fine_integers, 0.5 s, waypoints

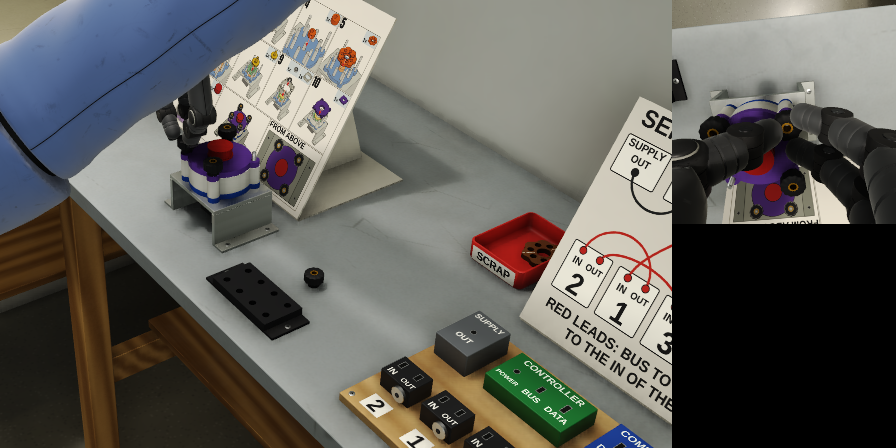R 590 9 135, 1 1 -100, 27 96 1, 4, tips 0 -13 175, 15 14 177, -15 13 177. Camera -159 -977 832, 60 57 -56, 71 -70 5
59037,893,13509,4257,31040,99,356,0,-1273,17498,1517,1407,17705,-1517,1259,17738

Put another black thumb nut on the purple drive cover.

58893,1033,13309,16270,26844,21,0,0,-513,17187,1517,768,17512,-1517,605,17512
